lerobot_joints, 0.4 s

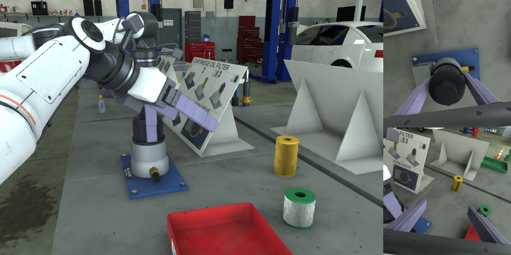R joints 59 67 -47 129 -129 68 46, 549 -246 197, 80 17 -58, 21 -98 0, 109. L joints 94 -7 -81 51 -93 99 -133, 529 -58 120, 1 1 -100, -19 -98 -1, 88. Torso joints 346. Camera 265 -755 361, 47 83 -30, 87 -49 -1
{"right_j1.pos": 59.3, "right_j2.pos": 67.0, "right_j3.pos": -47.4, "right_j4.pos": 129.0, "right_j5.pos": -129.1, "right_j6.pos": 68.5, "right_j7.pos": 46.4, "right_grip.pos": 85, "left_j1.pos": 93.8, "left_j2.pos": -7.2, "left_j3.pos": -81.2, "left_j4.pos": 50.8, "left_j5.pos": -92.8, "left_j6.pos": 98.9, "left_j7.pos": -132.6, "left_grip.pos": 69, "t1.pos": 346.3}

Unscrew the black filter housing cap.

{"right_j1.pos": 59.3, "right_j2.pos": 67.0, "right_j3.pos": -47.4, "right_j4.pos": 129.0, "right_j5.pos": -129.1, "right_j6.pos": 68.5, "right_j7.pos": 46.4, "right_grip.pos": 85, "left_j1.pos": 93.8, "left_j2.pos": -7.1, "left_j3.pos": -81.4, "left_j4.pos": 50.6, "left_j5.pos": -92.3, "left_j6.pos": 98.7, "left_j7.pos": -150.3, "left_grip.pos": 38, "t1.pos": 346.3}
